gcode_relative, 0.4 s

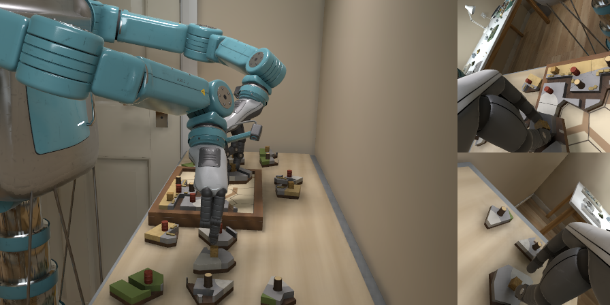R 506 -174 70, 0 0 -100, 23 -97 0, 11, tips 15 29 125, 16 65 125, 6 43 74. L 474 73 116, 8 -5 -100, 52 86 0, 2, tips 15 -33 124, 16 -57 126, 7 -43 70. Base. Camera 691 -848 377, -23 94 -24, 97 24 2

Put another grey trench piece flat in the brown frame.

T1 G91 G1 X0.0 Y0.0 Z0.0 A0.0 B0.0 C0.0 S10.9
T2 G91 G1 X-24.1 Y0.5 Z-22.4 A-0.6 B-0.7 C-15.2 S0.1
